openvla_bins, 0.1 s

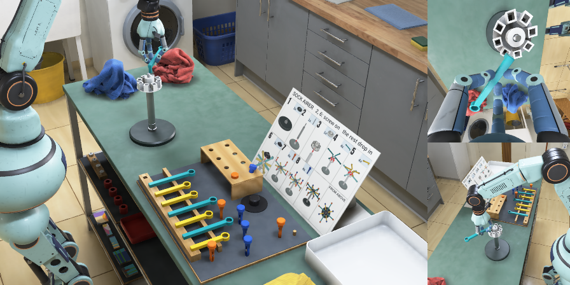R -218 -298 2011, -1 84 54, -98 -11 15, 19, tips 0 -16 147, 16 9 146, -17 8 147. Base. Camera 1158, 0 -83 -56

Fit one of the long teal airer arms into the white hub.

128 129 128 130 126 125 9 128 128 128 128 128 128 128 128 128 128 128 128
